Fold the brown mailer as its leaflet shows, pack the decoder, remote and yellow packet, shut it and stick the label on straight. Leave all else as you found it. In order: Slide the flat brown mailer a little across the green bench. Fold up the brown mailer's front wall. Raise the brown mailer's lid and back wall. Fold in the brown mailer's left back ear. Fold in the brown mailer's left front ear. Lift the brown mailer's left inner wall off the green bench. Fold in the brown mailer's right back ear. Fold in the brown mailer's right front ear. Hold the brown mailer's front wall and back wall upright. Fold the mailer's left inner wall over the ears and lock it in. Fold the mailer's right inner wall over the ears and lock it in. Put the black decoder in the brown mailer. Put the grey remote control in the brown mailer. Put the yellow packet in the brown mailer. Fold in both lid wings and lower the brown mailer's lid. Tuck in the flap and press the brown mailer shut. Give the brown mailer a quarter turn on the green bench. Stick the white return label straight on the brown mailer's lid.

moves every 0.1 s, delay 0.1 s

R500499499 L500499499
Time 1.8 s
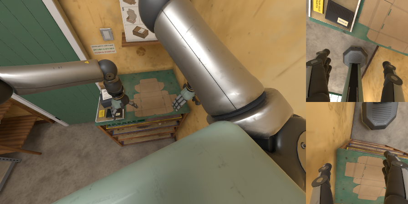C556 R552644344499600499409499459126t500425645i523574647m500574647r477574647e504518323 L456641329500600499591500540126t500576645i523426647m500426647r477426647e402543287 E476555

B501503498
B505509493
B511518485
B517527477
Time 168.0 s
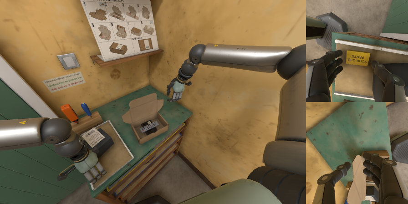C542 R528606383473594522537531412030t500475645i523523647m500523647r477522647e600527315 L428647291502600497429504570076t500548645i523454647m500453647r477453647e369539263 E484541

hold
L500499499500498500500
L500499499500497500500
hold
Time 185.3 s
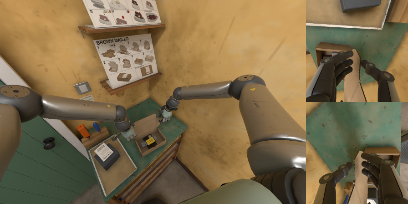C542 R516664384472594521539531413019t500481644i523518646m500518646r477517646e586556328 L458664348495595531438473573019t500519644i523483646m500482646r477483646e411547297 E484541

R497508500 L499508501t500497501e498516501
R497504500t500504500i500495500m500495500r500495500 L498505500i500505500m500505500r500504500e497513500
Rt500504500i500495500m500495500r500495500 Lt500496500i500505500m500505500r500505500
R499499499t500504500i500495500m500495500r500495500 Lt500495500i500505500m500505500r500505500
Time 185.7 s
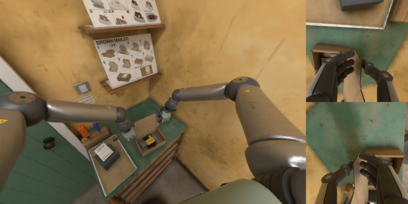C542 R515666385472594521539531414009t500486645i523512647m500512647r477511647e584557329 L458667349495595531438472573010t500515645i523488647m500488646r477488647e410551297 E484541

Rt500504500i500495500m500495500r500495500 Lt500495500i500505500m500505500r500505500
Rt500504500i500495500m500495500r500497500 Lt500496500i500505500m500505500r500505500
Rt500504500i500495500m500495500r500500499 Li500505500m500505500r500505500
R500499498500502500500t500502499i500499499m500498499r500497499 L500499498500498500500i500501500m500501500r500501500
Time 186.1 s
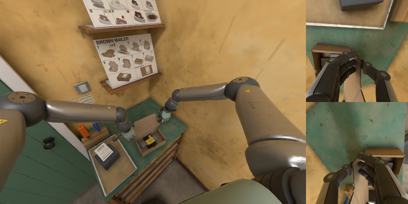C542 R515666385472594521539531414002t500488645i523507647m500508647r477510647e584557329 L457667349495595531438472573002t500512645i523493647m500492647r477493647e410551297 E484541

R501499495498510499500t500509496i500496498m500495497r500493497 L503499495499491498500t500491496i500503498m500504498r500503498
R502499491496519499500t500516491i500493496m500491495r500489496 L506500493498483497500t500483492i500506496m500507496r500507496
R501499489494522499500t500519490i500492496m500489495r500488495 L507500492498479495500t500480489i500509495m500510495r500510495
R501499489493522499500e491501503 L507499493497478494500t500482490i500507497
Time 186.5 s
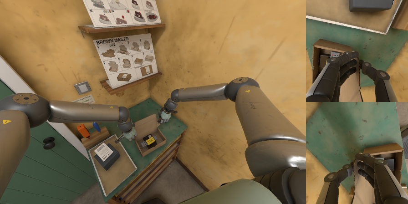C542 R516666382478595521519526405000t500491644i523504645m500507646r477508646e584558329 L460667346493596527423477559000t500509644i523498644m500492646r477493646e411554298 E484541

R499499490493523500500r500488495e489501504 L506499495497478493500t500483491i500504499m500512495r500510496
R498499490493523501500 L506499495498478492500i500500501m500513494r500511495
R498499490492523502500 L506500495499478492500i500498501
R498499490492522503500 L507500495500479492500i500499501m500514494
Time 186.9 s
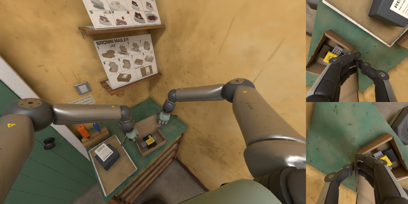C542 R516667378483597517486515402000t500491643i523504645m500507646r477508646e582560330 L463668344495598522406489531000t500507643i523500643m500492646r477494646e411559297 E484541

R498499490493522504500 L507499496502479492500
R499500489494522505500 L508500496503478492500
R498500489494522506500 L507501496503479492500
R498500490494522507500 L507501496504479491500
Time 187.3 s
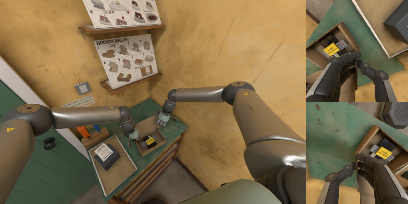C542 R516668374481597513454503411000t500492643i523504645m500507646r477507646e585563329 L466668343500597524400500499000t500507643i523500644m500492647r477494646e408563296 E484541

R497500491494522508500m500489495 L507501497505480491500e492510496
R496501490495521509500e513509494 L507501497506480491500t500485492i500501500m500515493r500511495e494510496
R496501490496521511500e516508492 L507501497507480492500e493512496
R496501491497521512500 L508502497509480492500e495514496
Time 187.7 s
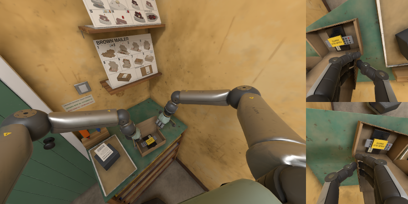C542 R514668370470595513426486434000t500493643i523503644m500508646r477507646e591566326 L470669343504594534407516467000t500506643i523500644m500492647r477494646e405567294 E484541

R496502491498520512500t500513494i500495498r500490495 L508502497510480493500e500513498
R496502490500521512500t500514493m500488494r500488495 L508503497510480495500t500486493m500516492e506516500
R497503489502521511500i500495498 L509504496511481497500e514516503
R497505489505519511500 L508505495512482500500
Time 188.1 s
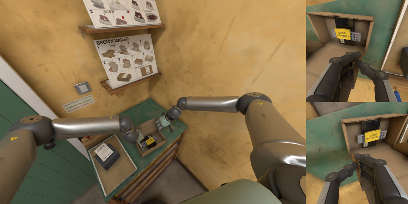C542 R512669368461589523414474456000t500493643i523503644m500508646r477507647e600571320 L473670343499588547420527447000t500506643i523501644m500492647r477494646e407574295 E484541

R500508489510511511500m500487494 L507508492514490504500
R504511487514504511500 L506512488516498508500
R507514487518498510500 L505515486517503511500
R507516488521495509500 L503517486517505514500i500499500m500518491
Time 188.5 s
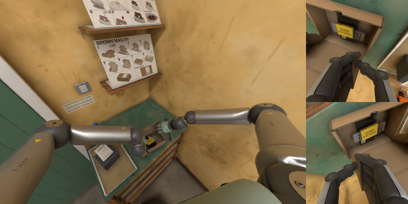C542 R513673364451576542415468458000t500493643i523503644m500508646r477507646e610578311 L476674340488575565420532449000t500506643i523501644m500491647r477494646e417582296 E484541

R508518489522493508500 L502518487517506515500
R508519490523493508500 L502519489517506515500e523541487
R507520492524494508500 L501520490517505515500e518542483
R505519493522496507500 L499519490516504515500e520534485
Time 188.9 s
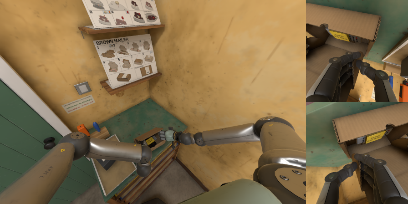C542 R516680360439553559422475442000t500493643i523502644m500508646r477506646e612589303 L477681335480553583410525463000t500506643i523500644m500491647r477495646e427599291 E484541

R502511495514498504500 L498511494510502509500
R501505497506499502500
L498500499501500501500
Lt500488494i500499501r500512494
